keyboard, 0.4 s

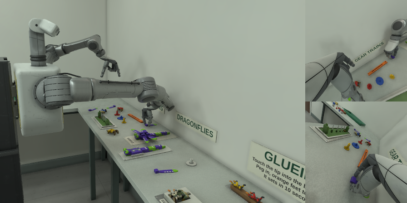R -16 526 1491, 0 100 1, -60 0 80, 13, tips 15 30 134, 17 72 136, 6 47 80, -11 44 71. L -273 240 1626, 0 100 0, -85 0 -52, 73, tips 9 10 133, 16 -112 134, 6 -47 80, -11 -44 72. Base. Camera 545, 1 25 97, 100 -4 0

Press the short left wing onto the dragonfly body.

R> x10 thumb 1 5 0 index 0 -7 0
